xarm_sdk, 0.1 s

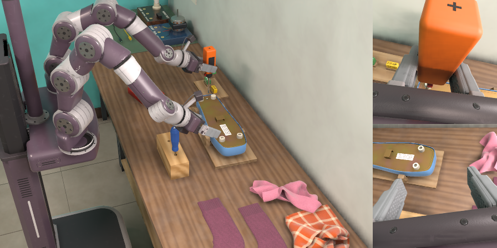R 477 -328 255, 75 23 -62, 29 -96 -1, 94. L 646 73 234, 90 8 -43, 8 -100 0, 46. Base. Camera 5 -1496 1206, 26 76 -60, 95 -32 1
right.set_servo_cartesian([477.2, -327.6, 254.7, -179.3, -51.5, 16.4])
right.set_gripper_position(850)
left.set_servo_cartesian([646.5, 73.0, 233.5, -179.9, -64.4, 4.7])
left.set_gripper_position(419)
base.move(0.0, 0.0, 0.0)

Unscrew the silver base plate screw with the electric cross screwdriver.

right.set_servo_cartesian([476.9, -327.7, 254.9, -179.4, -51.5, 16.4])
left.set_servo_cartesian([643.1, 73.0, 226.5, -180.9, -64.4, 5.6])
left.set_gripper_position(330)
